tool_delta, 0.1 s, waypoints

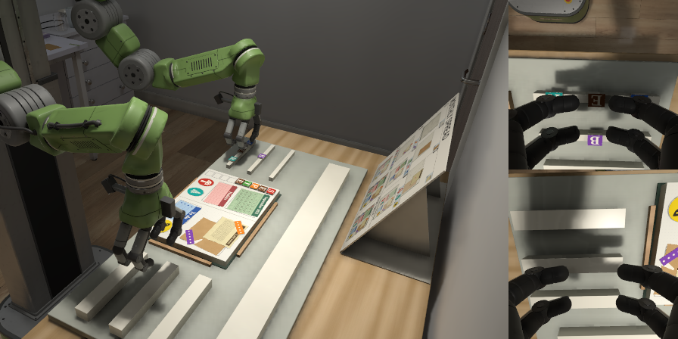R -160 553 584, 0 100 0, 43 0 90, 47, tips 18 -31 131, 18 32 131, -18 32 130, -18 -31 131. L -5 601 1092, 0 100 -1, 43 1 90, 28, tips 19 22 131, 18 -22 130, -18 -22 130, -18 22 131. Base. Camera 657, 2 53 85, 100 -5 0

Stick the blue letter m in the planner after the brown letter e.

R500500500500499500501t500500499i500501500m500501500r500500500 L521559502498500500501t500499499i500500500m500499500r500500500 B500500500
